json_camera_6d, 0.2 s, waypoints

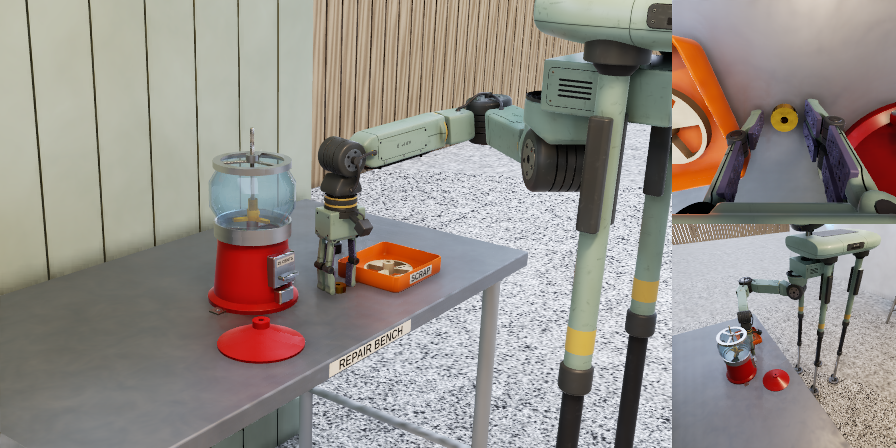R 5 109 1730, -3 95 30, -79 16 -59, 46. Base. Camera 645, 2 -95 -30
{"arm": {"position": [0.005, 0.109, 1.730], "rotation": [0.607, 0.250, -0.754, -0.794, 0.161, -0.586], "gripper": 0.046}, "base": [0.000, 0.000, 0.000]}

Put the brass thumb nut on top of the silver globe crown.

{"arm": {"position": [0.005, 0.111, 1.731], "rotation": [0.607, 0.251, -0.754, -0.795, 0.159, -0.586], "gripper": 0.046}, "base": [0.000, 0.000, 0.000]}
